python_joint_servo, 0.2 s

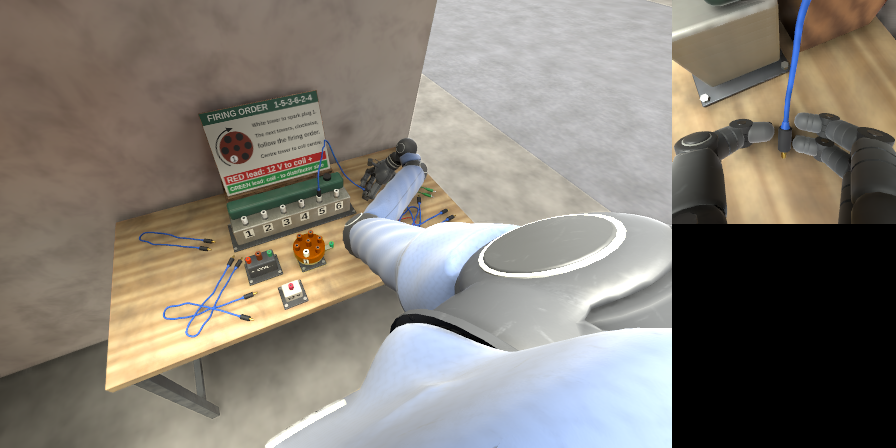R joints 42 13 81 58 -61 -103 34, 764 -717 15, 35 39 -85, 72 -70 -2, 22, tips 0 -23 159, 15 22 160, -15 22 160. Torso joints 938. Base. Head -38 50. Camera 118 -57 900, 50 -40 -77, -62 -78 0
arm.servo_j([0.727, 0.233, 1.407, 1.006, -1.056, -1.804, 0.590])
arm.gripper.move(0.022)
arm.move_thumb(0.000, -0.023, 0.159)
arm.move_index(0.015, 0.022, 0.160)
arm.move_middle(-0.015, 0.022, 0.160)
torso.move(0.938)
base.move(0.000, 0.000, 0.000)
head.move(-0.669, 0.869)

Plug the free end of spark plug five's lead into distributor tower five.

arm.servo_j([0.720, 0.232, 1.396, 1.011, -1.053, -1.794, 0.598])
arm.gripper.move(0.016)
arm.move_thumb(0.000, -0.020, 0.159)
arm.move_index(0.015, 0.017, 0.160)
arm.move_middle(-0.015, 0.017, 0.160)
